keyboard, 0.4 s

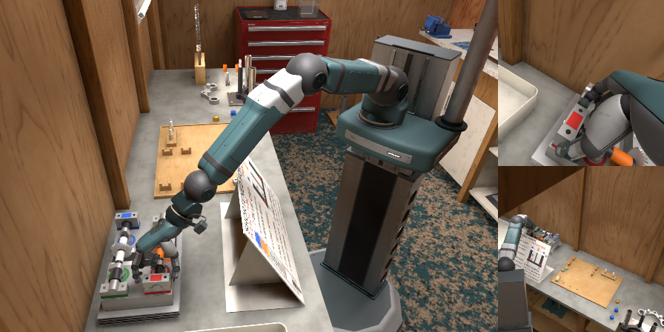R -203 715 556, 3 94 -34, -98 -4 -19, 46, tips 15 5 124, 15 88 126, 6 43 74. Base. Camera 846, 1 58 81, 100 -2 0

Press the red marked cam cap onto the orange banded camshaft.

> r10 i5 q7 j3 x17 thumb 0 12 0 index 0 -11 0
